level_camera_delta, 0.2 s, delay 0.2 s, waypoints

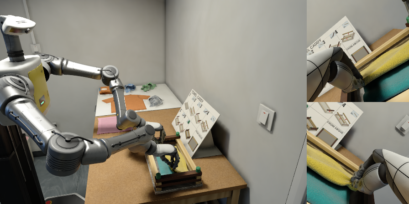R 75 676 823, 30 95 6, 93 -30 18, 0, tips 18 45 134, 25 52 135, 7 56 138, -11 51 132. L 24 677 1017, 30 95 5, -94 30 -18, 0, tips 17 -39 135, 18 -56 136, 7 -55 136, -11 -52 131. Base. Camera 771, -1 39 92, 100 2 0

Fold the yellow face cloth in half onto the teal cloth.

R487508498499500503500t502518492i496487494m499489494r500500500 L487508498499500503499t503476491i502517493m499507496r500499500 B500500500
